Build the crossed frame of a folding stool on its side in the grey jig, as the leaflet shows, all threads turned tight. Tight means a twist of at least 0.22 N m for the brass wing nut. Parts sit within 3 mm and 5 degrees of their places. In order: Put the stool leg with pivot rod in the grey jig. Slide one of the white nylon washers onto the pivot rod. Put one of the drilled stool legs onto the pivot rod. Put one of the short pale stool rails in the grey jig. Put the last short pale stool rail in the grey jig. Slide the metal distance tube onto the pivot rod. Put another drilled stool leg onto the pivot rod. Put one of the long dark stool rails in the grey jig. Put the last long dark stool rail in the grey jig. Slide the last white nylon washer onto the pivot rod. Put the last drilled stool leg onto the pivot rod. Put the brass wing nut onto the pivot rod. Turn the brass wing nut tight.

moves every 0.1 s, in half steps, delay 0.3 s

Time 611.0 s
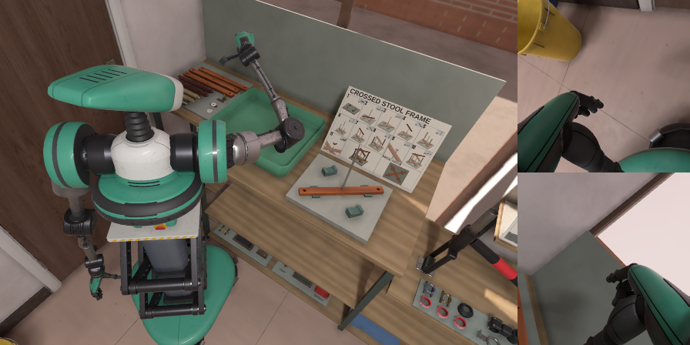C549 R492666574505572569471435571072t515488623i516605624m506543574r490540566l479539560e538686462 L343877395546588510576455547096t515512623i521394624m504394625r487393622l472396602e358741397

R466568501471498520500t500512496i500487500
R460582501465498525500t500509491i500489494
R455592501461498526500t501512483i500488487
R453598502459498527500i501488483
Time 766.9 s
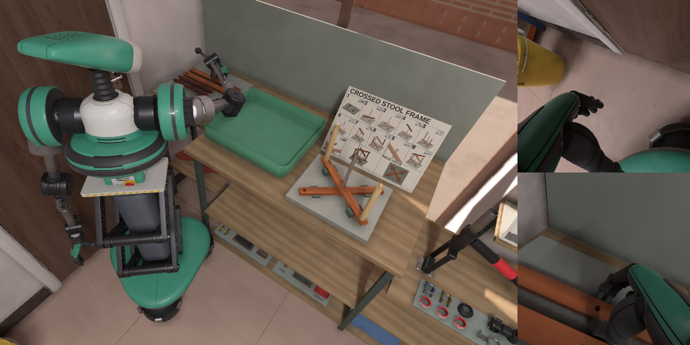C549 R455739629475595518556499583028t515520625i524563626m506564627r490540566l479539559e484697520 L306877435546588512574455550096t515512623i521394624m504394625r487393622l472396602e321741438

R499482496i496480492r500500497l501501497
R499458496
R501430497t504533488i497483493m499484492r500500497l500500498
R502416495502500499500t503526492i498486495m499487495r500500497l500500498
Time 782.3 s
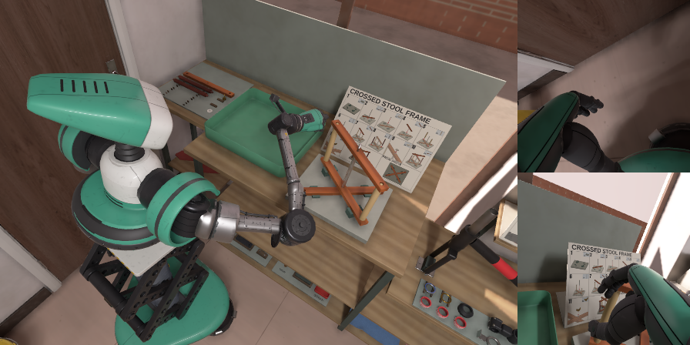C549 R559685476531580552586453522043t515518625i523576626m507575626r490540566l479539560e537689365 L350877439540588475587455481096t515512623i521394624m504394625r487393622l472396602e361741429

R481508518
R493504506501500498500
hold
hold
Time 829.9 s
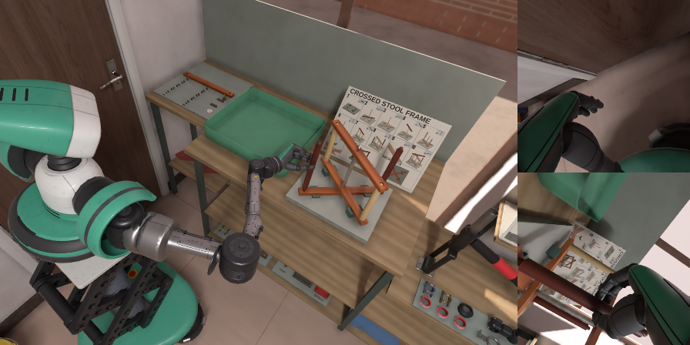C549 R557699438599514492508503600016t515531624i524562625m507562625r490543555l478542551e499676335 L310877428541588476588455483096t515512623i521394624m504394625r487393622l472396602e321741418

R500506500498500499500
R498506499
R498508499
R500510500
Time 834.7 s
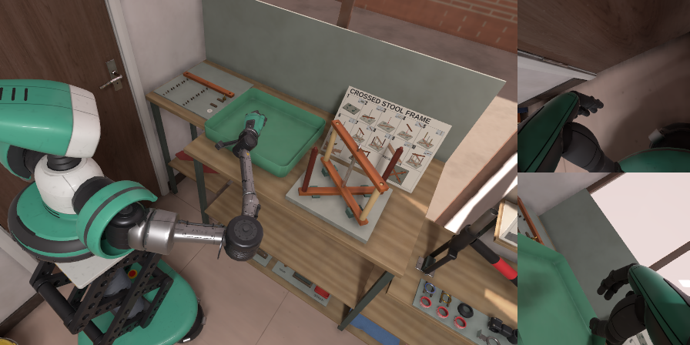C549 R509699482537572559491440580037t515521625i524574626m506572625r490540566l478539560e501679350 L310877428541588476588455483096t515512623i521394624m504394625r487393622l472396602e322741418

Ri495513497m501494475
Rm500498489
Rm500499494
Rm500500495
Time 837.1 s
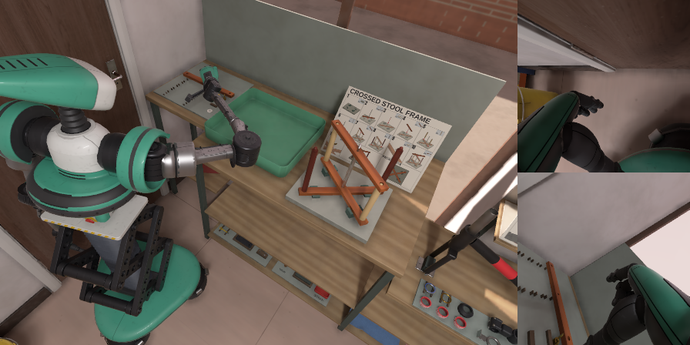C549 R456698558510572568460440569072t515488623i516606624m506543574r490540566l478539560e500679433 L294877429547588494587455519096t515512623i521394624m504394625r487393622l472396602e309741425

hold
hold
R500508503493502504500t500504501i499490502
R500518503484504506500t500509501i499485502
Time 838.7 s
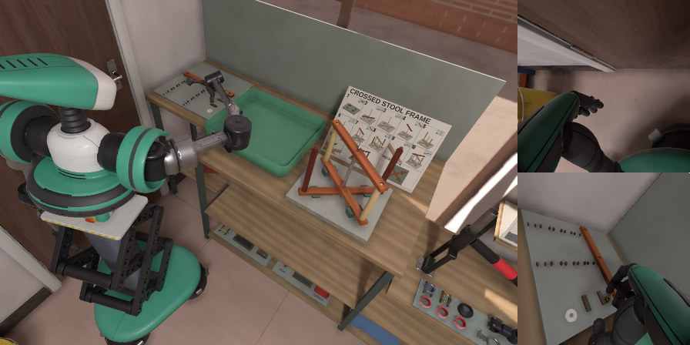C549 R456720559497599514485486598026t516518607i516573608m506543574r490540566l478539560e492676449 L295877429547588494587455519096t515512623i521394624m504394625r487393622l472396602e309741425

R501544502t501504499i501494498m500500498r500500498l500501498
R500534500t500499500i500499500m500499500r500499500l500501500
R502518499t500500501i499502501m500500501l500500501
Rt500498501i499504502
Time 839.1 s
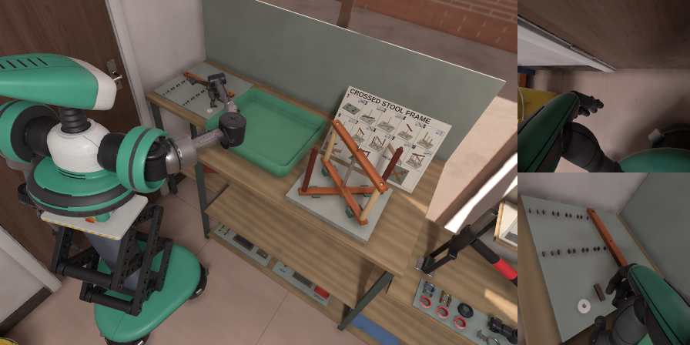C549 R456729559491600500489499599022t516521606i517572607m506544574r490541566l479539559e488677454 L294877429547588494587455519096t515512623i521394624m504394625r487393622l472396602e309741425

R500500500
hold
hold
hold
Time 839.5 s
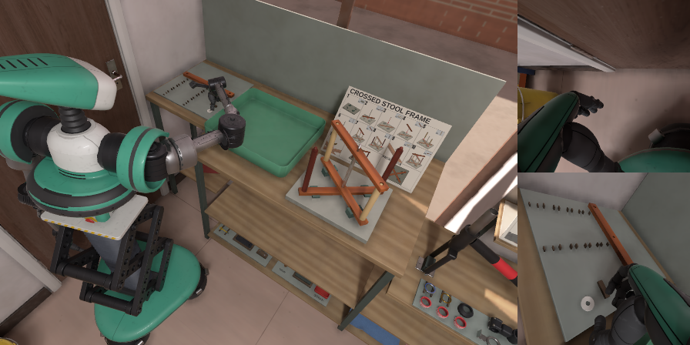C549 R456734559491600499490500599022t516521607i517572608m506544574r490540566l479539560e487679455 L295877429547588494587455519096t515512623i521394624m504394625r487393622l472396602e309741425

R491514505
R484530512
R484536512
R488532508
R494526502500498500500
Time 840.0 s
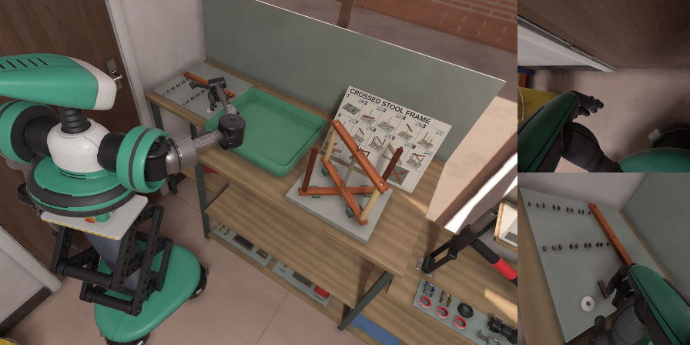C549 R456735560491600499490500599022t517521607i516572608m506544575r490540566l479539560e487680455 L295877429547588494587455519096t515512623i521394624m504394625r487393622l472396602e309741425

R499522498
R502518499500500500500
R500514500
R500508500
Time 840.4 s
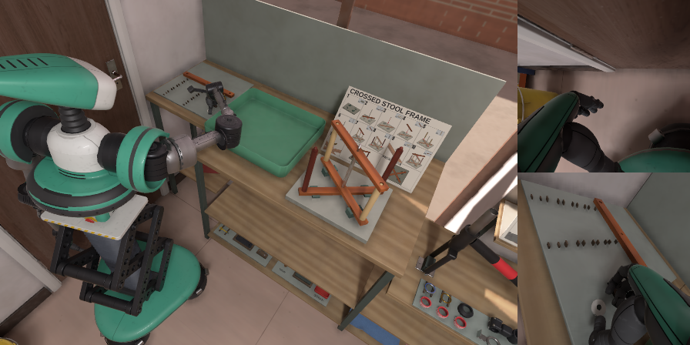C549 R453742561491600499489500599022t517521607i516572608m506544575r490540566l479539560e484683458 L295877429547588494587455519096t515512623i521394624m504394625r487393622l472396602e309741425

hold
hold
hold
R500502500
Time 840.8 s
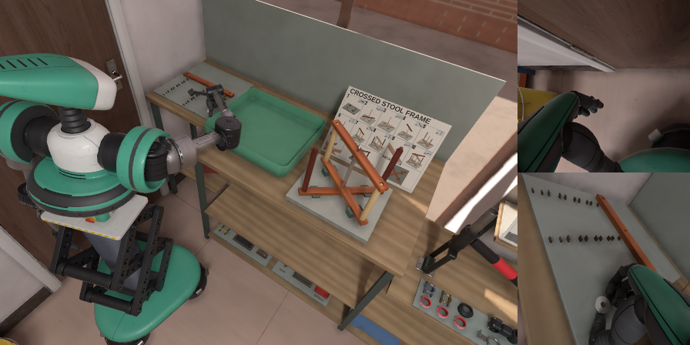C549 R453745561491600499489500599022t517521607i517572608m506544575r490540566l479539560e484684458 L295877429547588494587455519096t515512623i521394624m504394625r487393622l472396602e309741425

Ri500500499
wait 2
Rt501505500i501496500
hold
R498500501i500496501
R498498501t500503500i500496500
Rt500502500i500495500
Rt500502500i501495500
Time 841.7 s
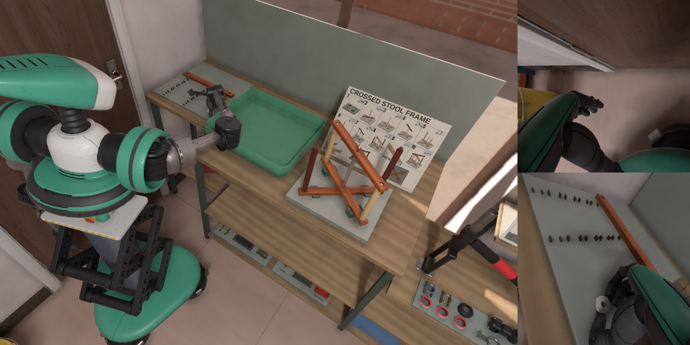C549 R453745561491600499489500599018t517523606i517570607m506544575r490540566l479539560e484684458 L295877429547588494587455519096t515512623i521394624m504394625r487393622l472396602e309741425

Rt500503500i500495500
Rt500503500i500495500
R500498500t500501499i500498499m500500499l500500499
Rt501503498i501496498m500500497r500501498l500500498
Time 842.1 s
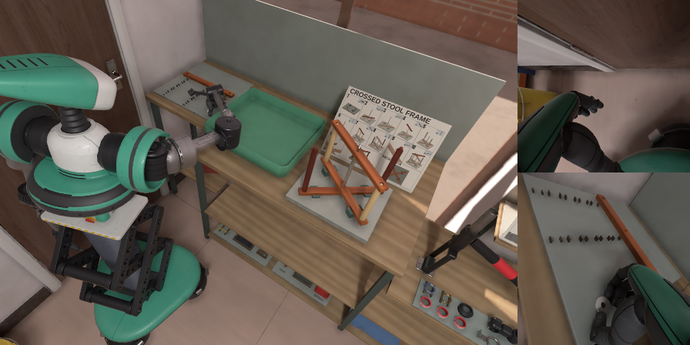C549 R453745561491600499489500599013t517527606i518565608m506544574r490540566l479539560e484684458 L295877429547588494587455519096t515512623i521394624m504394625r487393622l472396602e309741425

Rt501505497i501495497r500500497l501500497
R500498500t500504498m500500497r500500497
Rt499502498i500497498m500500497r500500497l501501497
Rt499500499m500500497r500500497
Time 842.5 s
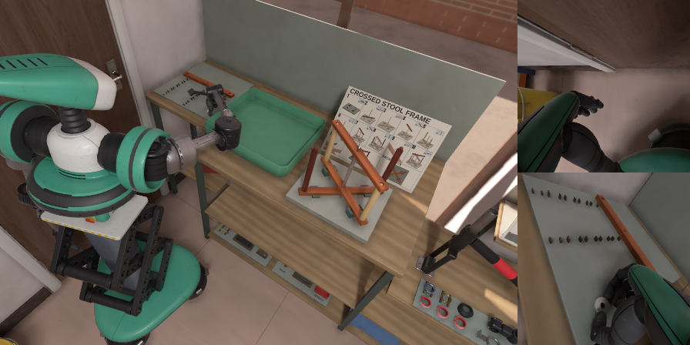C549 R453745561491600499489500599012t517527607i518564608m506544573r490540565l479539559e484684458 L294877429547588494587455519096t515512623i521394624m504394625r487393622l472396602e309741425

Rm500500497l500500498
Rm500500497r500501498l500501498
Rt500502499
R500488500
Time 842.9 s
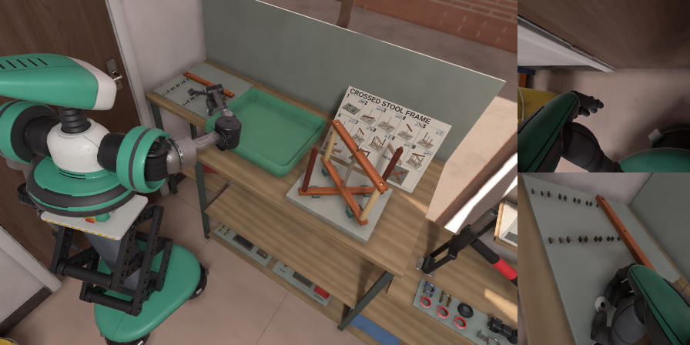C549 R453745561491600499489500599011t517528606i517565608m506544570r490540562l479540556e484684458 L295877429547588494587455519096t515512623i521394624m504394625r487393622l472396602e309741425

R498468501
R501446502
R506432498
R518422490501502502500
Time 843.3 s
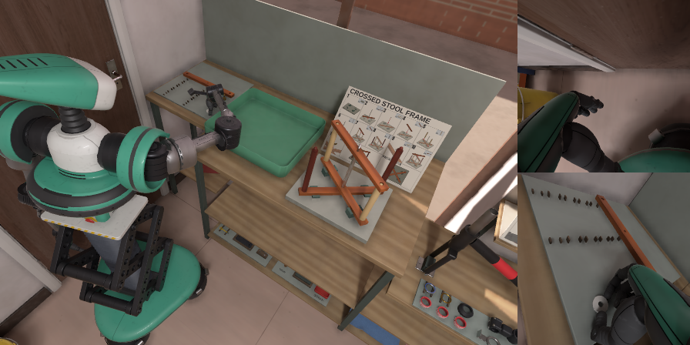C549 R453744561491600499489500599011t517528606i518564607m506544567r491541560l479541554e484684458 L295877429547588494587455519096t515512623i521394624m504394625r487393622l472396602e309741425

R535416480503502500500
R553418470504502499500i500496499r499501500e537466460
R562420467506504500500
R565422465504504502500t501502499i501495499r499501499
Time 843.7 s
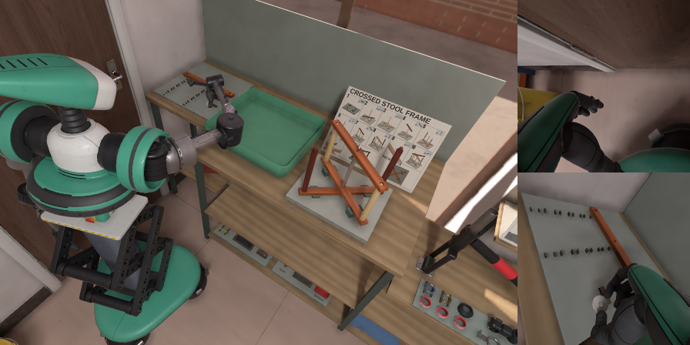C549 R454733561491600499489500599011t517528606i518564607m506544566r491541560l479541554e486679456 L294877429547588494587455519096t515512623i521394624m504394625r487393622l472396602e309741425

R563422466504502502500t500503499i501495498m500500499r500501498l500500499
R563422466506504500500t500504498i501494497m500501498l500501498
R565424465506504500500m500501497r500501498
R563422463506504500500t500502498i501495498r500501498
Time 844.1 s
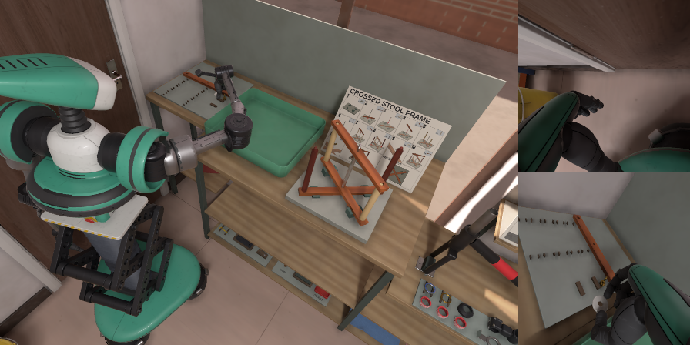C549 R467713555491600504492495600011t517528606i518564608m506544566r490541559l479541554e494673447 L295877429547588494587455519096t515512623i521394624m504394625r487393622l472396602e309741425

R565422465506504500500t500501499i501496498m501500500r500500499e517476464
R563422466504502502500m500499502r500500501l500499501e512474468 Le500500500
R563422466504502502500r500499502
R563422466506504500500m500500502l500499502
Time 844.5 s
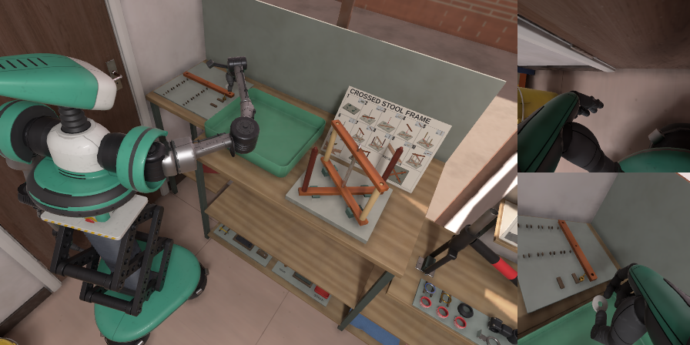C549 R479699548491599508495491599011t517528607i518564608m506545564r490542557l478542552e499669438 L295877429547588494587455519096t515512623i521394624m504394625r487393622l472396602e309741425

R563426466506504500500
R557430468506504500500
R552438471
R541450477503502500500
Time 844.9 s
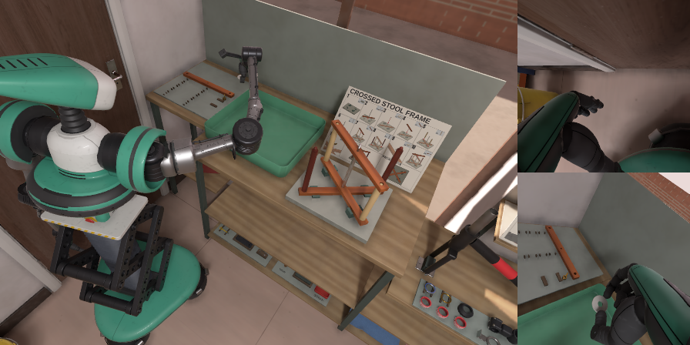C549 R494680540491599513498487599011t518528607i518564608m506544566r490542558l478541553e501665432 L295877429547588494587455519096t515512623i521394624m504394625r487393622l472396602e309741425

R531460484503502500500
R521476487502502499500
R509488495
hold
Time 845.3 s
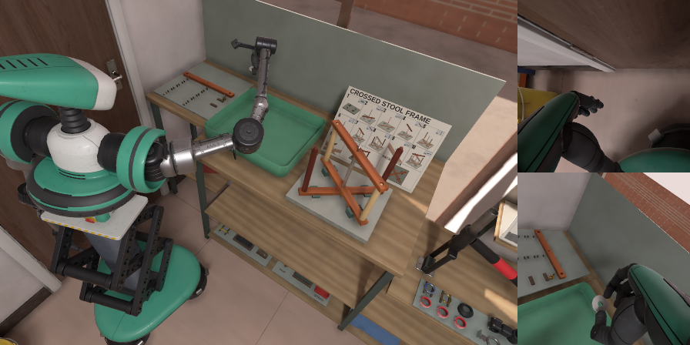C549 R506667535491598517500483599011t518528607i518564608m507545566r490542559l478541554e502662429 L295877429547588494587455519096t515512623i521394624m504394625r487393622l472396602e309741425

hold
hold
B501499497
B503494488
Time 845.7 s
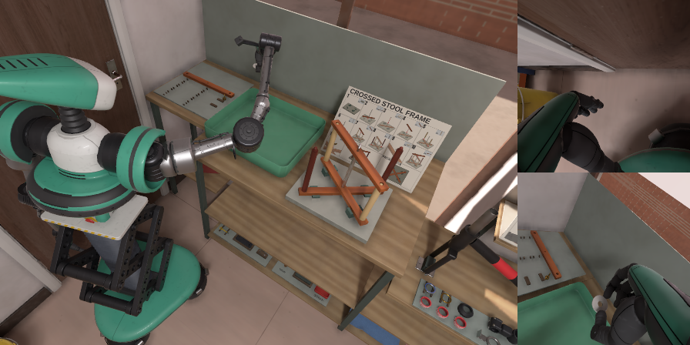C549 R508664533491598517501483598011t518528607i518564608m507545566r490542559l478541554e502661429 L295877429547588494587455519096t515512623i521394624m504394625r487393622l472396602e309741425

B506487474
R507502499 B510481461
B513475449
B514470439
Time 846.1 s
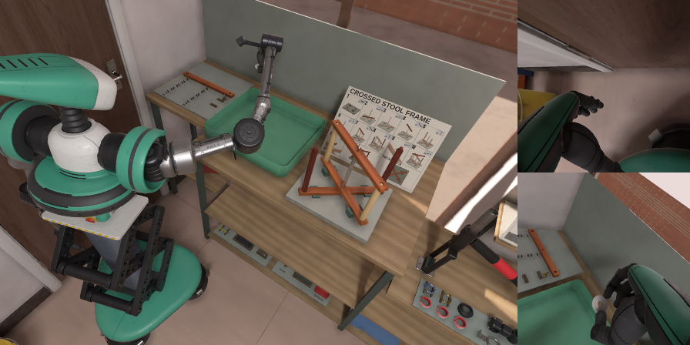C549 R512663530493598517503483598011t518528607i518564608m507545566r490542559l478541554e503661427 L297878432547588493588455517096t515512623i521394624m504394625r487393622l472396602e310741426

B516467431
B517465427
B517463425
B517463425
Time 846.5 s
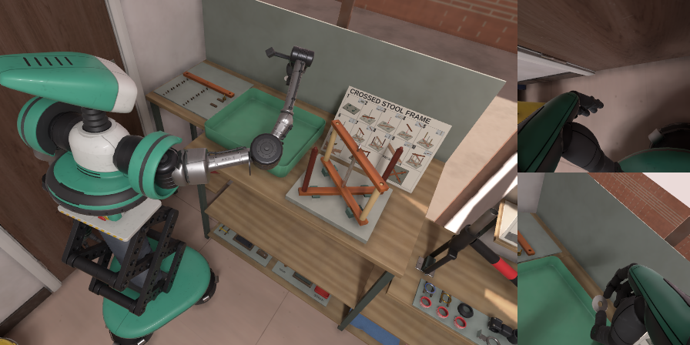C549 R539664513495598518516483597011t518528607i518564608m507545566r490542559l478541554e515661411 L311878444545588487589455505096t515512623i521394624m504394625r487393622l472396602e325741437

B517465428
B515468434
B513472443
B511478454
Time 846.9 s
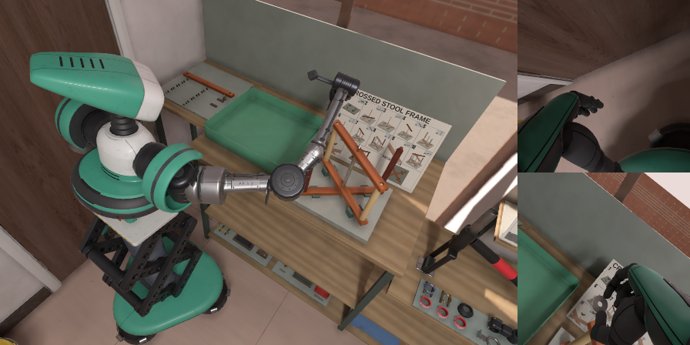C549 R579664472499598519540483590011t518528607i518564608m507545566r490542559l478541554e529661383 L341877461540588476588455483096t515512623i521394624m504394625r487393622l472396602e349741450

B508484467
B505490480
hold
hold
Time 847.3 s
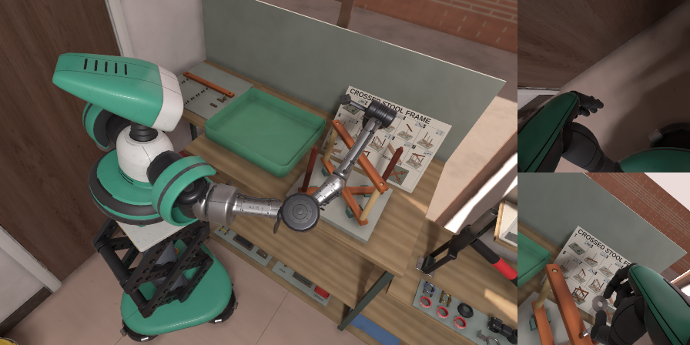C549 R598664441502598519553483583011t518528607i518564608m507545566r490542559l478541554e536661359 L361877468536588470584455469096t515512623i521394624m504394625r487393622l472396602e370741457

hold
hold
hold
R512512485502502494500
